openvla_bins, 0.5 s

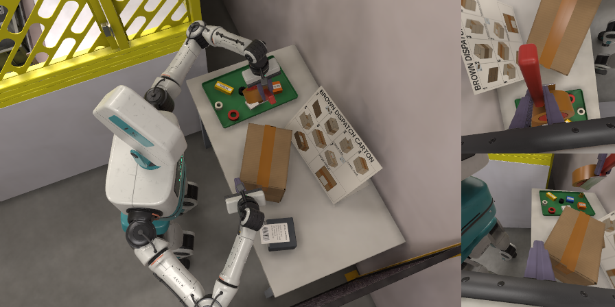R 26 105 1439, -16 -37 91, 97 -22 8, 0. L 142 -227 1519, 23 43 87, -92 40 5, 22. Base. Camera 1664, -1 -38 -92

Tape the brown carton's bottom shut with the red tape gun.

128 128 128 128 128 128 0 128 128 128 128 128 128 24 132 127 66
